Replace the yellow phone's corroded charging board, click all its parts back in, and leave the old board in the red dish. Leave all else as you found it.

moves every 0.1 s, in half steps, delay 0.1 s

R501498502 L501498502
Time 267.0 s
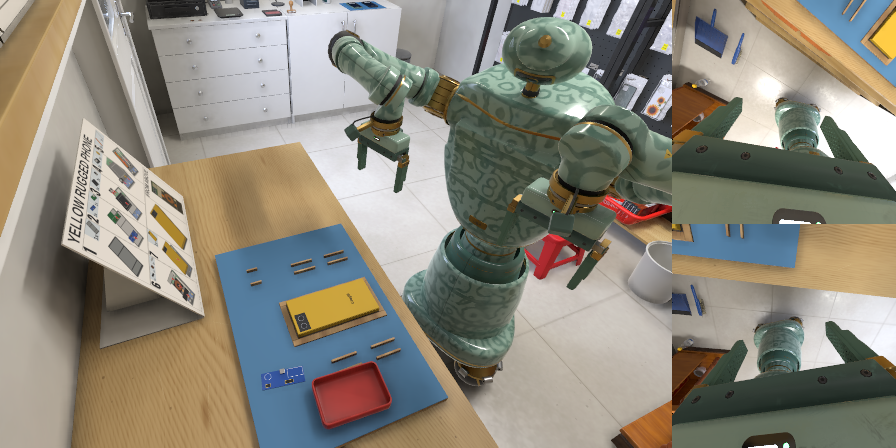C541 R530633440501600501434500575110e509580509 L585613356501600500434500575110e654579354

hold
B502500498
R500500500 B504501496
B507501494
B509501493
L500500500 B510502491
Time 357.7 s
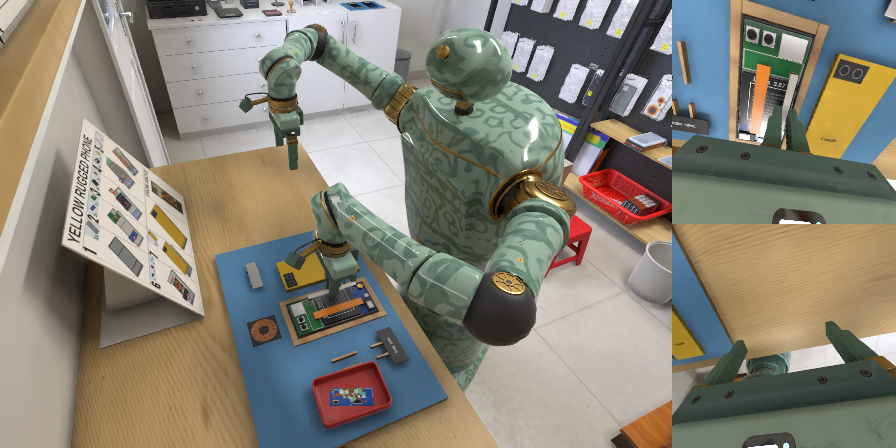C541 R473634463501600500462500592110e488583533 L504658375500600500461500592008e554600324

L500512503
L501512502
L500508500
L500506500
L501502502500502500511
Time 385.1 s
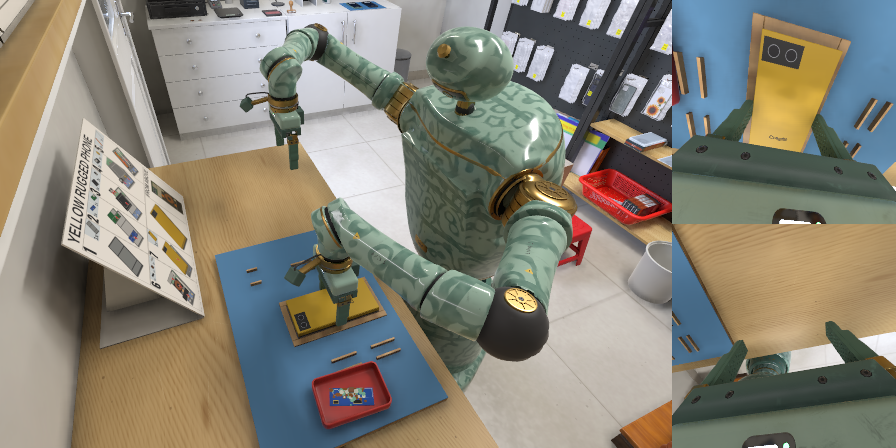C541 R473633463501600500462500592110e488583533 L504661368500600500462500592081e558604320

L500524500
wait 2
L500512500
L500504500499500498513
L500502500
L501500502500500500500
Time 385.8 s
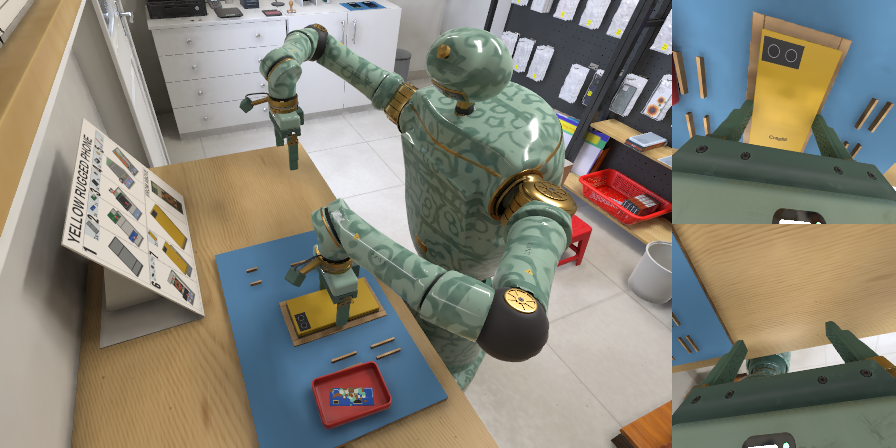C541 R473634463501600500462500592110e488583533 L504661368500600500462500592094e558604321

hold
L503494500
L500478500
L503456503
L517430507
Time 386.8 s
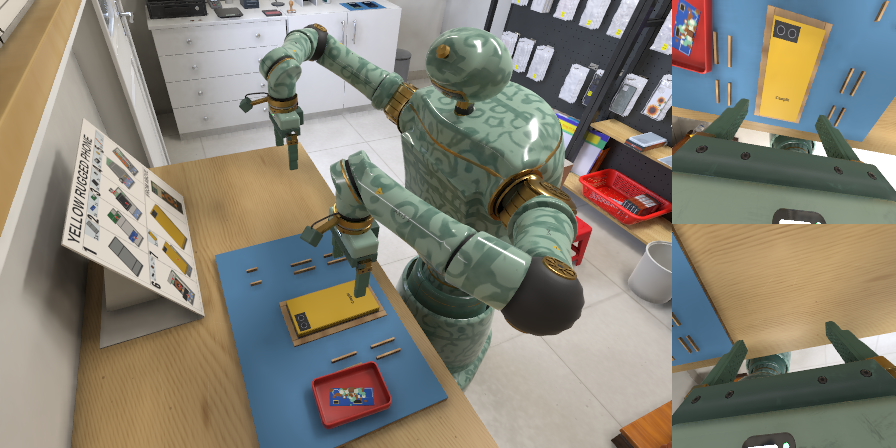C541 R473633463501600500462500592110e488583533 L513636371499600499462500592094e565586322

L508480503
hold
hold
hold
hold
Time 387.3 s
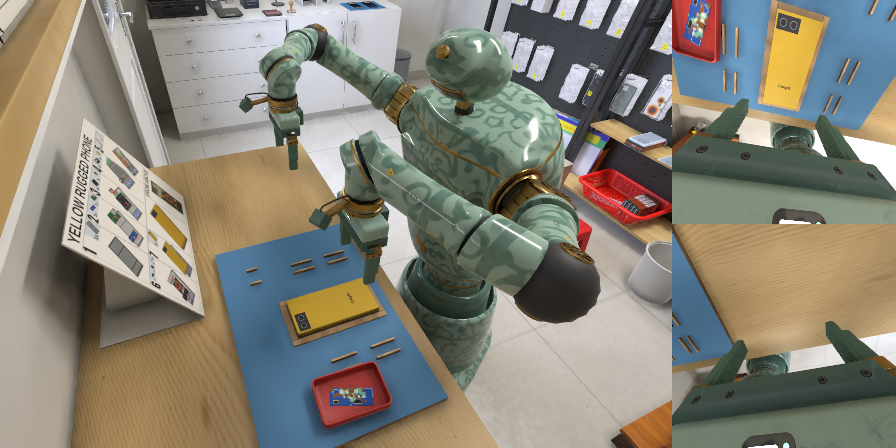C541 R473634463501600500462500592110e488583533 L515632372500600499462500592094e566584322

hold
hold
hold
hold
hold
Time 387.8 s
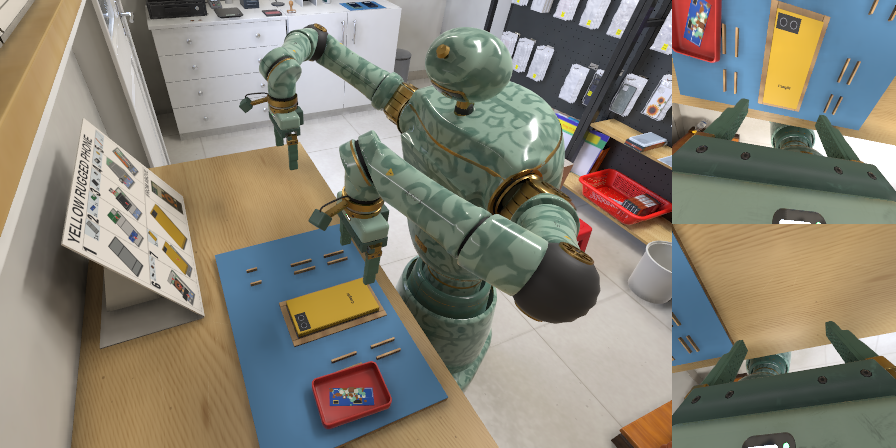C541 R473633463501600500462500592110e488583533 L515633372500600499462500592094e566584322

done
